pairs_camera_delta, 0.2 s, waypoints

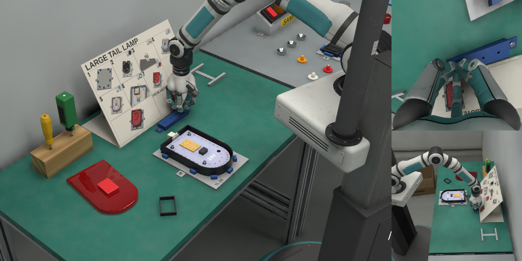R -51 -83 1894, -1 79 62, -91 -27 33, 5, tips 0 -11 145, 10 -4 145, 6 8 146, -6 9 145, -10 -3 145. Base. Camera 1140, 2 -79 -62

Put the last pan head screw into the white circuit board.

position x=+5 y=-8 z=-17 rotation rx=+0.0 ry=+1.2 rz=+0.9 grip=-5 thumb thumb_x=+0 thumb_y=+3 thumb_z=-2 index index_x=-4 index_y=+2 index_z=-2 middle middle_x=-4 middle_y=-6 middle_z=-4 ring ring_x=+2 ring_y=-4 ring_z=-2 little little_x=+6 little_y=+1 little_z=-3 | base forward=+0 left=+0 turn_left=+0.0
